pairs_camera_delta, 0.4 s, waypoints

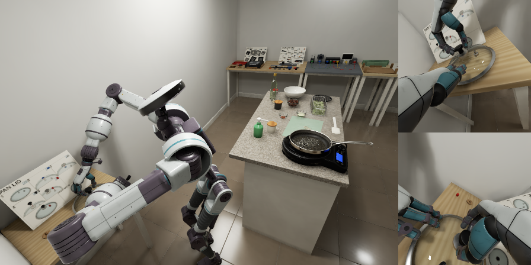R -723 372 1257, 10 83 54, -59 49 -64, 47, tips 21 25 153, 34 92 155, 9 92 155. L -537 474 1221, 7 84 54, 100 -2 -9, 36, tips 72 -128 91, 40 -179 116, 6 -190 125. Base. Camera 1861, -10 -84 -54

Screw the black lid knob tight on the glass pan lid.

R: position x=-2 y=+0 z=+0 rotation rx=-2.2 ry=-13.4 rz=-9.3 grip=+1 thumb thumb_x=+0 thumb_y=-1 thumb_z=+0 index index_x=+0 index_y=+1 index_z=+0 middle middle_x=+0 middle_y=+1 middle_z=+0 | L: position x=+1 y=+2 z=+1 rotation rx=-0.2 ry=+1.7 rz=-1.0 grip=-2 index index_x=+0 index_y=+4 index_z=+6 middle middle_x=+2 middle_y=+1 middle_z=+2 | base forward=-1 left=+0 turn_left=+0.0
